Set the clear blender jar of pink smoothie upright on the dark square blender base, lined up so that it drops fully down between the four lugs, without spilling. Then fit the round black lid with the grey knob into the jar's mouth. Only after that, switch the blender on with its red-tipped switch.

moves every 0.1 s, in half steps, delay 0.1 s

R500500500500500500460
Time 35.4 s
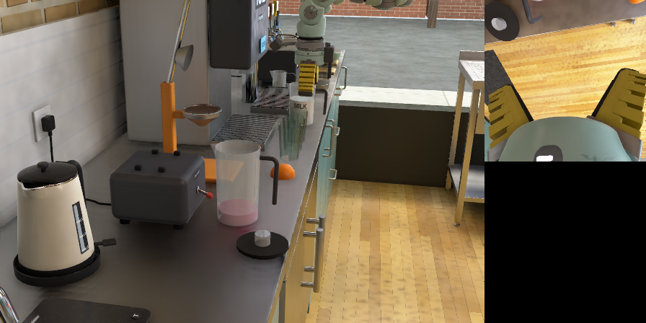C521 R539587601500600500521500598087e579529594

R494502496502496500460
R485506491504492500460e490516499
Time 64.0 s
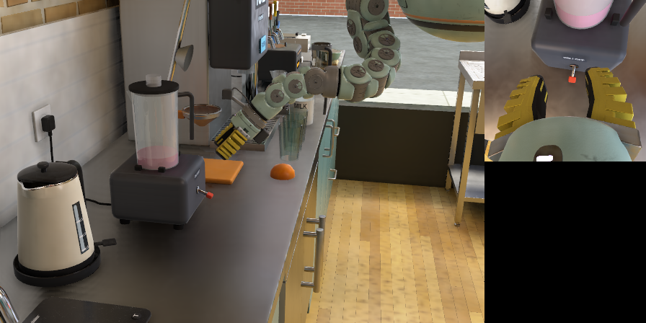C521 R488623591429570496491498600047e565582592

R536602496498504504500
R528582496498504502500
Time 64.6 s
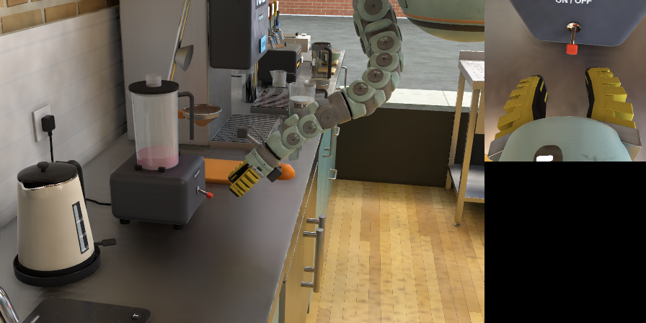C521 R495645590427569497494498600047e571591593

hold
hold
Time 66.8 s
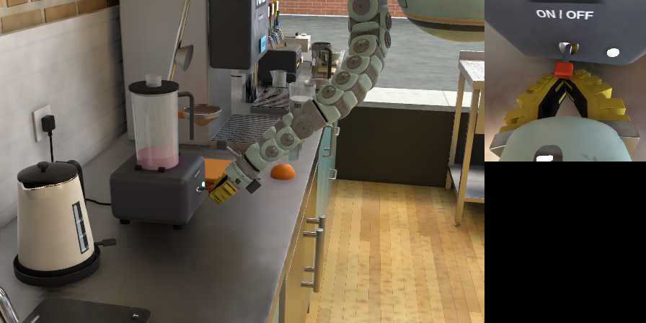C521 R482652593427568497495499600000e554593596

hold
hold
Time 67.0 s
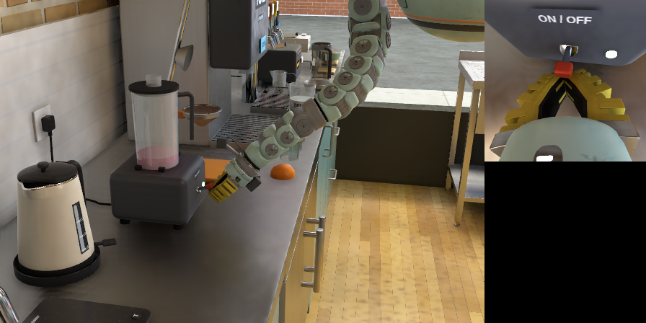C521 R482652593427569497495499600000e555593596

hold
R514496495500500502540
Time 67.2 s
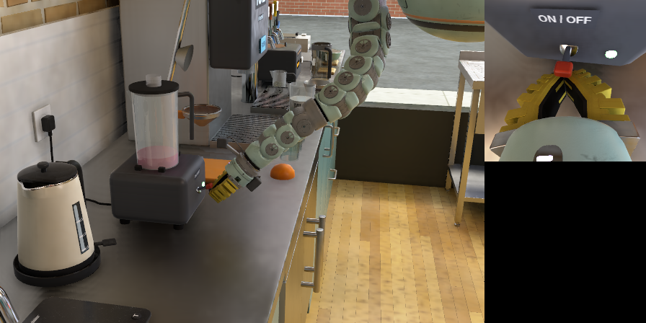C521 R483652593427569497495499600000e555593596

R532496492500500502540
R555488486500500500540
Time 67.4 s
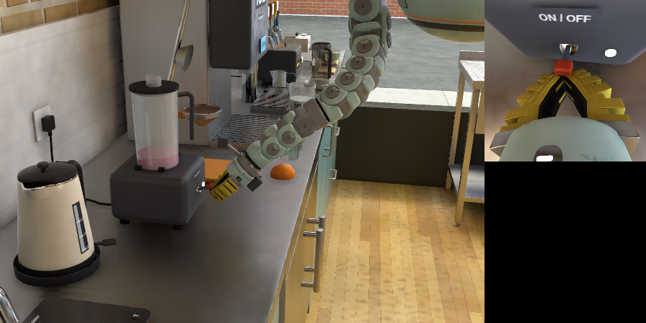C521 R484651592427568497495499600000e556593595

R569480489502500500540
R573472487502500500540
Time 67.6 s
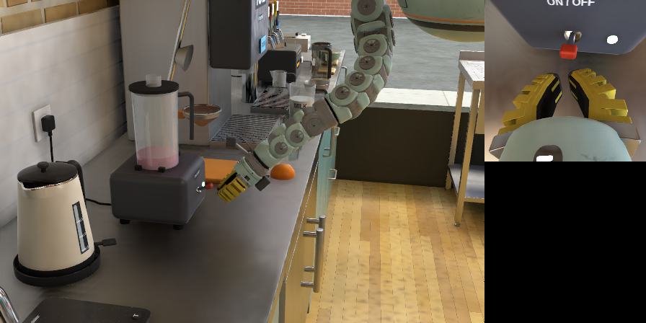C521 R490650591427568497495499600015e562593594

R569472489502502500540
R552476493502502500532
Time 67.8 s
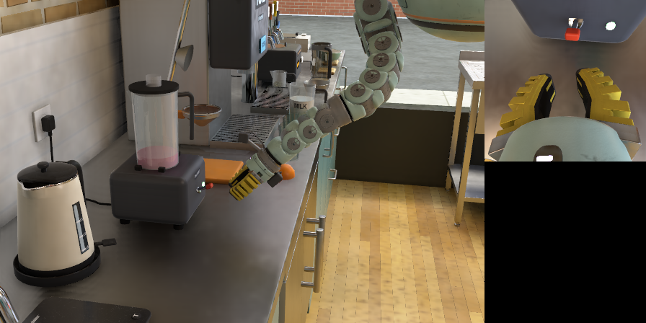C521 R497647589427568496494499600033e570591593

R538486497
R518494499
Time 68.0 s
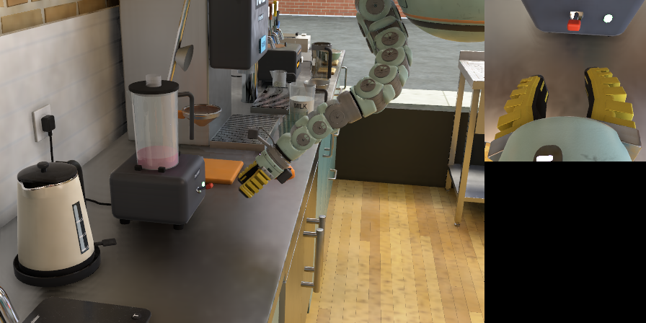C521 R502644589426568497495499600050e575588591

hold
hold
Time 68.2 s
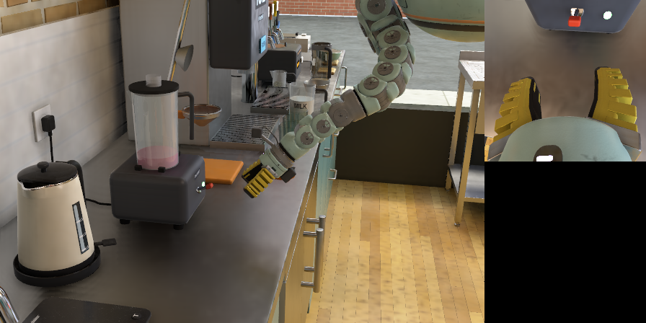C521 R503644588427568497495499600062e577587590

hold
hold
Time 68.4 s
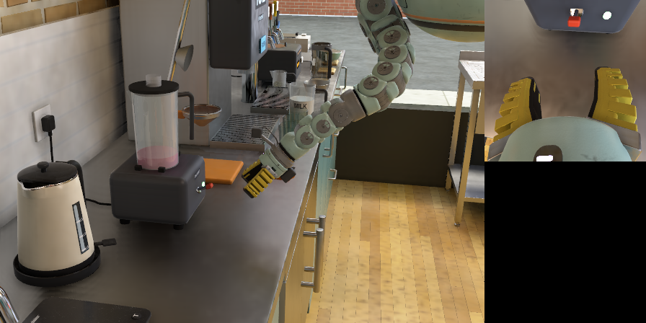C521 R503644588427568497495498600062e577587590

hold
hold
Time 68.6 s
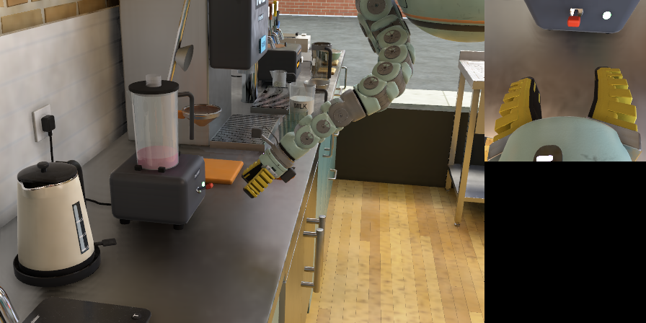C521 R503644588427568497495498600062e577587590

hold
hold
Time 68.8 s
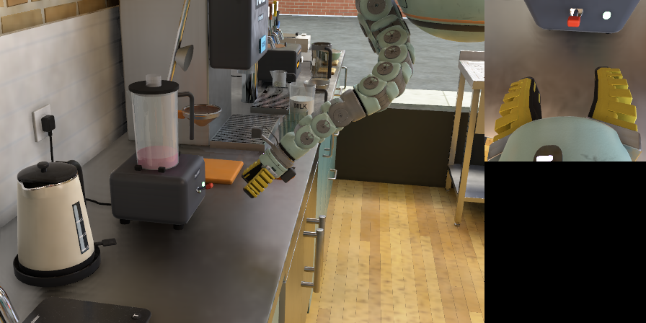C521 R503644588427568498495498600062e577587590

hold
hold
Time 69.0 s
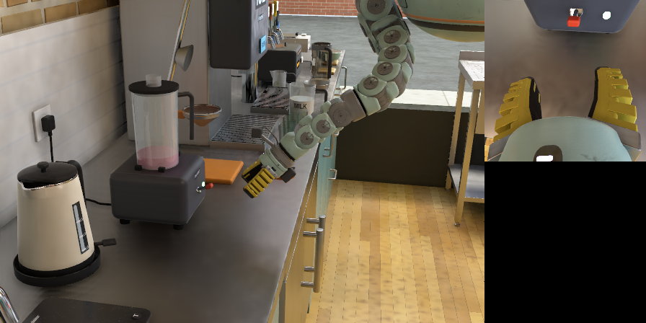C521 R503644588427568498495498600062e577587590

hold
hold
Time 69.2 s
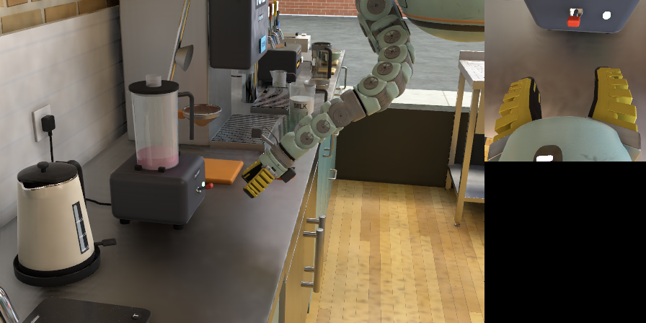C521 R503644588427568498495498600062e577587590

hold
hold
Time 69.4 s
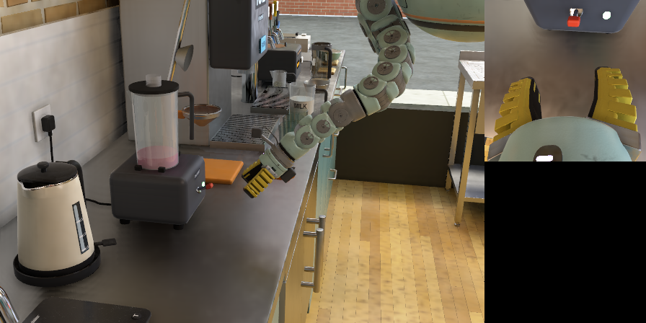C521 R503644588427568498495498600062e577587590

hold
hold
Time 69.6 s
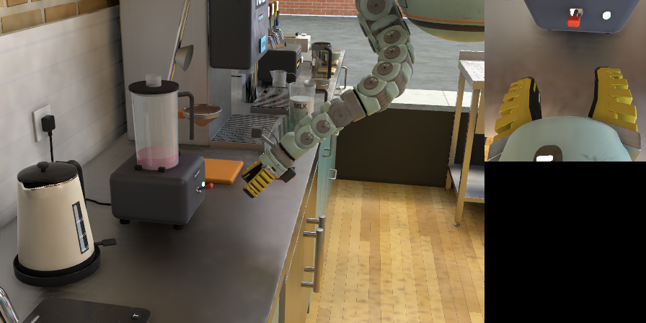C521 R503644588427568498495498600062e577587590

hold
hold
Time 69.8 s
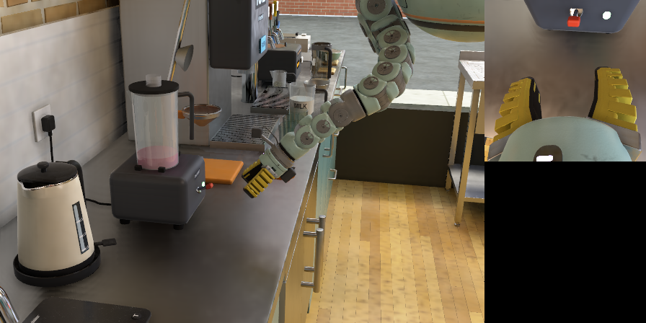C521 R503644588427568498495498600062e577587590

hold
hold
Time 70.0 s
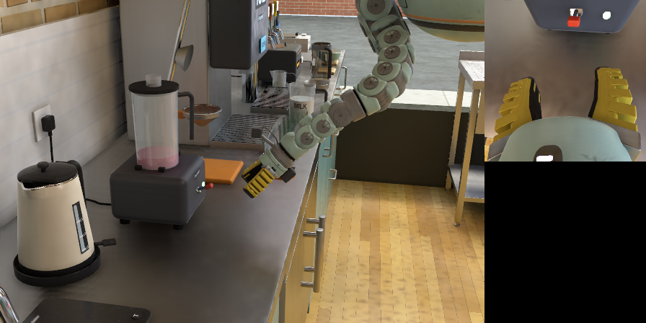C521 R503644588427568498495498600062e577587590

hold
hold
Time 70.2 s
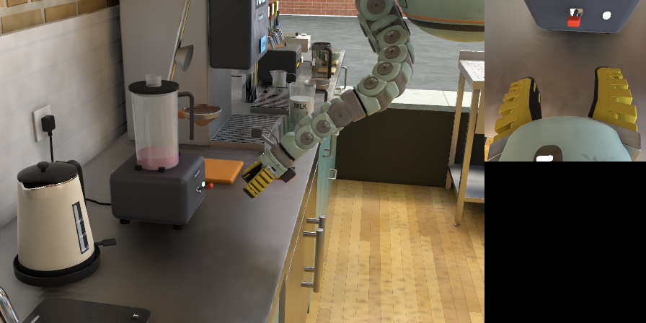C521 R503644588427568498495498600062e577587590

hold
hold
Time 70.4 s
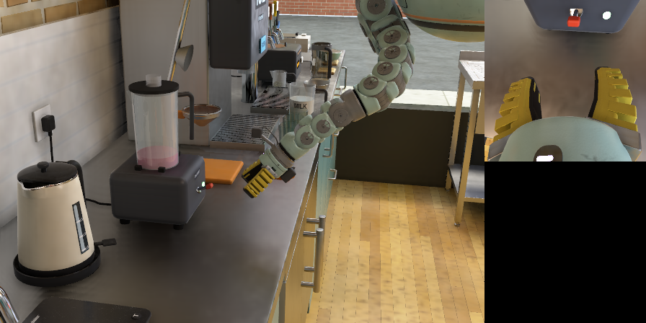C521 R503644588427568498495498600062e577587590

hold
hold
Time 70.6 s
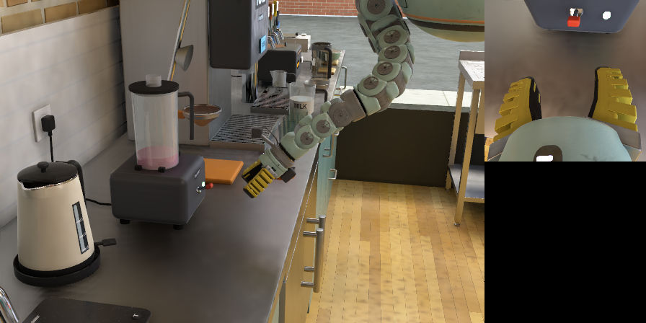C521 R503644588427568498495498600062e577587590

hold
hold
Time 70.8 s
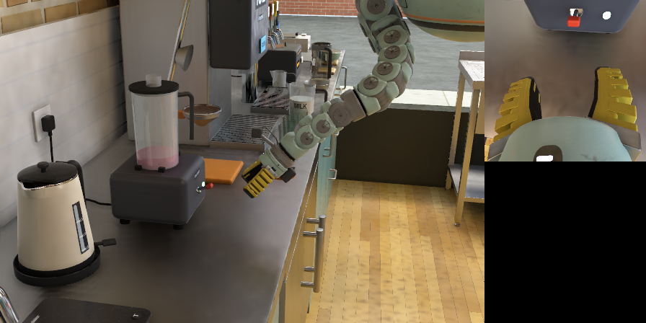C521 R503644588427568498495498600062e577587590

hold
hold
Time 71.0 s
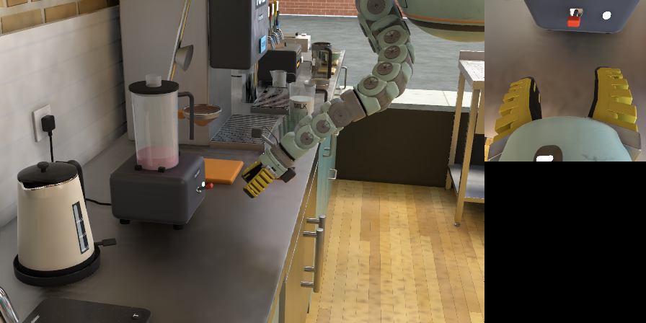C521 R503644588427568498495498600062e577587590

hold
hold
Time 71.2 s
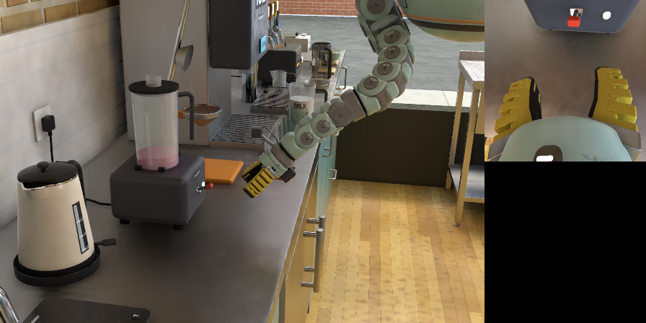C521 R503644588427568498495498600062e577587590

hold
hold
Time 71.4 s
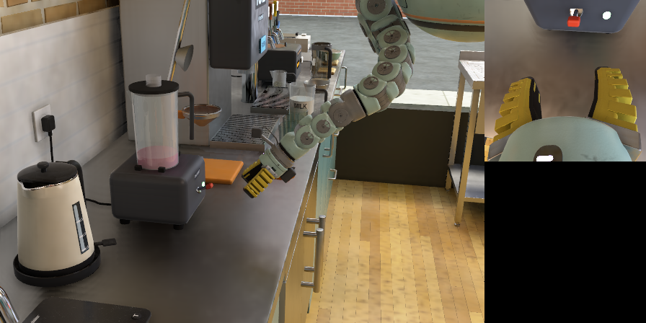C521 R503644588427568498495498600062e577587590

hold
hold
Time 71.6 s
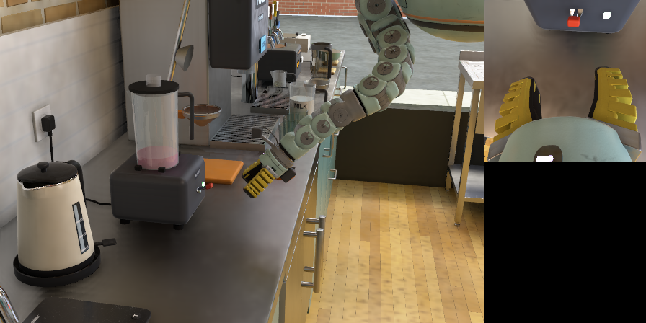C521 R503644588427568498495498600062e577587590

hold
hold
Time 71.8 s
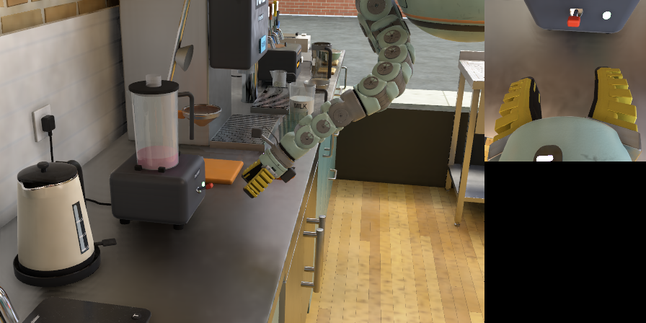C521 R503644588427568498495498600062e577587590

hold
hold
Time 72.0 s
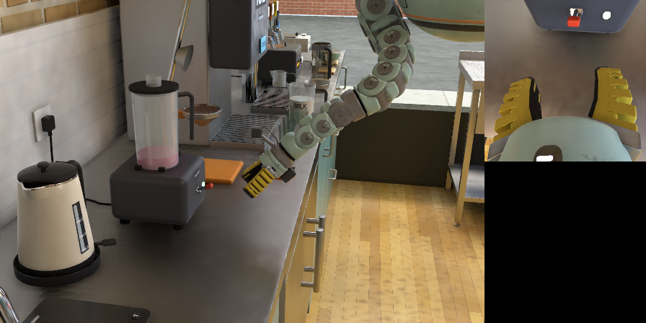C521 R503644588427568498495498600062e577587590

done
